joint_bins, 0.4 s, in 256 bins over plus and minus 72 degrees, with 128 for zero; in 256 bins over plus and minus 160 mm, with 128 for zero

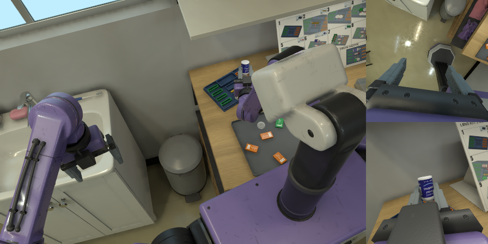R joints 108 -10 5 91 -115 -90 -166, 661 -256 928, 89 -45 -3, -45 -89 0, 31. L joints 159 80 60 120 9 -158 -67, 340 341 1205, 0 0 -100, 0 -100 0, 94. Torso joints 768. Base. Camera -71 197 1827, 56 -12 -82, -39 -91 -14

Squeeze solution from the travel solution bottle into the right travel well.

128 128 128 128 128 128 128 3 128 128 128 128 128 128 128 255 128 128 128 128
